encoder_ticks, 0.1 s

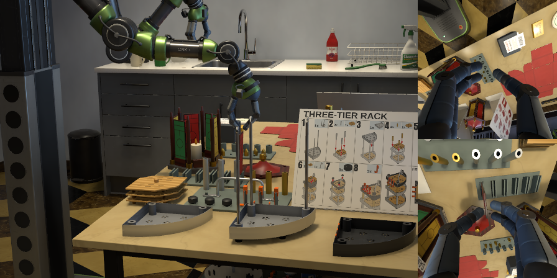R joints -13 35 51 -6 -54 -168, 693 -88 200, -14 -1 -99, -99 -6 14, 11, tips 0 -15 146, 12 13 147, -12 13 147. L joints 22 3 137 -24 -104 -155, 403 400 414, 0 0 -100, 49 87 0, 18, tips 0 18 145, 12 -17 146, -12 -17 146. Torso joints 836. Base. Camera 1209 -2120 639, -29 93 -22, 96 29 -2
1902,2450,2624,1978,1429,131,11,0,-15,146,12,13,147,-12,13,147,2303,2076,3601,1773,863,285,18,0,18,145,12,-17,146,-12,-17,146,836,0,0,2048

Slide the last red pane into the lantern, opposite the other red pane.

1900,2452,2606,1975,1445,136,11,0,-14,146,12,13,146,-12,13,146,2302,2077,3601,1772,863,285,18,0,19,145,12,-17,146,-12,-17,146,836,0,0,2048
